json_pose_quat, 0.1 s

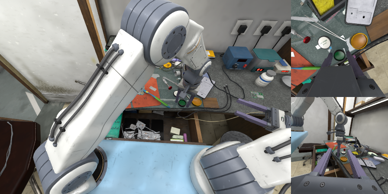R 518 -345 127, 42 91 0, 91 -42 1, 52. L 604 -160 13, 0 0 -100, -43 -90 0, 47. Camera 233 4 566, 58 3 -81, 6 -100 0
{"right": {"position": [0.518, -0.345, 0.127], "rotation": [0.379, -0.596, -0.383, -0.596], "gripper": 0.052}, "left": {"position": [0.604, -0.160, 0.013], "rotation": [0.001, -0.976, 0.218, 0.000], "gripper": 0.047}}

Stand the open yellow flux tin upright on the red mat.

{"left": {"position": [0.605, -0.160, 0.016], "rotation": [0.000, -0.976, 0.218, 0.000], "gripper": 0.052}}
